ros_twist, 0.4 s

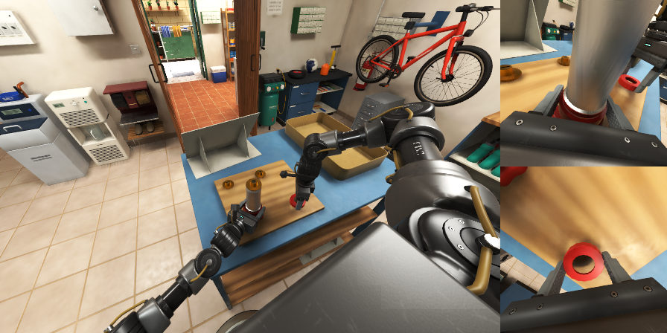R 408 -452 872, 0 1 -100, 77 -64 0, 67. L 472 -265 888, 49 -84 -25, -86 -50 0, 73. Base. Camera 122 -42 1506, 63 -36 -69, -50 -87 0

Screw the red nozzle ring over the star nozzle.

right_twist: {linear: {x: 0.028, y: 0.089, z: 0.201}, angular: {x: -0.02, y: 0.00, z: 0.53}}
right_gripper: {position: 0.057}
left_twist: {linear: {x: 0.000, y: 0.000, z: 0.000}, angular: {x: 0.00, y: 0.00, z: 0.00}}
left_gripper: {position: 0.063}
cmd_vel: {linear: {x: 0.000, y: 0.000}, angular: {z: 0.000}}
